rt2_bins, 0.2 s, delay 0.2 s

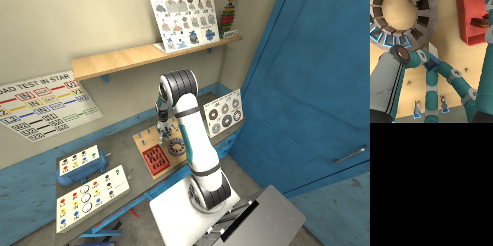R 541 -45 128, -14 8 -99, 91 40 -10, 16, tips 0 -16 146, 94 -30 143, 9 13 147, -9 14 146, -94 -30 143. Base. Camera 8 143 886, 55 -37 -75, -56 -83 0

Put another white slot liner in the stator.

0 126 127 124 129 128 130 253 128 127 129 128 128 128 128 128 128 127 129 128 128 128 128 128 128 128
